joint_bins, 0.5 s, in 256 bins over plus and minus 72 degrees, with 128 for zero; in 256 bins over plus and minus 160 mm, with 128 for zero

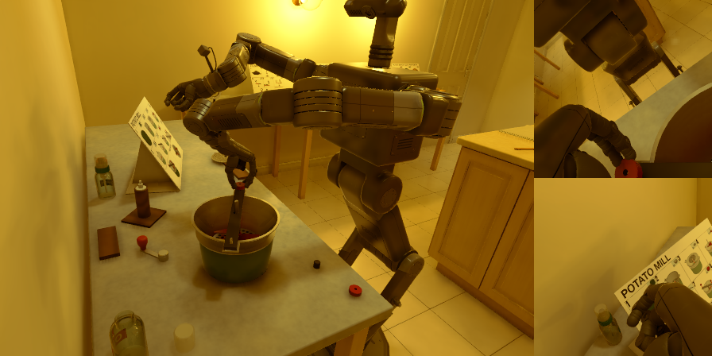R joints 120 57 -117 123 -137 86 -17, 526 -297 333, 74 20 -64, 25 -97 0, 27, tips 16 17 106, 16 76 107, 6 44 74, -10 40 66, -22 39 60. L joints 98 -1 -112 63 -40 92 58, 396 -39 174, 0 -2 -100, 100 4 0, 20, tips 15 -28 124, 23 -62 125, 6 -64 125, -10 -42 56, -22 -42 51. Torso joints 378. Base. Camera 722 721 584, -43 -80 -43, -89 45 5

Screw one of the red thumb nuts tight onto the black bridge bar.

130 127 127 128 129 128 128 73 128 128 128 128 128 128 128 128 128 128 128 128 128 128 128 124 114 141 136 72 160 48 14 128 128 128 128 128 128 128 128 128 128 128 128 128 128 128 126 128 128 128
